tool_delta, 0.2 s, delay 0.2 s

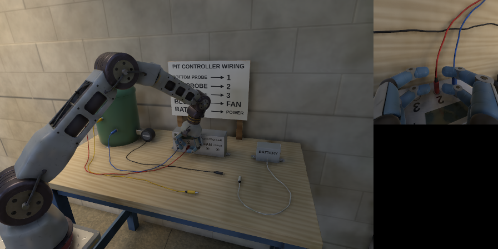R -30 510 940, -27 96 9, -89 -28 35, 21, tips 19 -19 131, 18 19 130, -18 19 131, -18 -19 131. Base. Camera 556, -2 38 93, 100 6 0

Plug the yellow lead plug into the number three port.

R547487470528465535501t500500500i500500500m500501500r500499500 B500500500
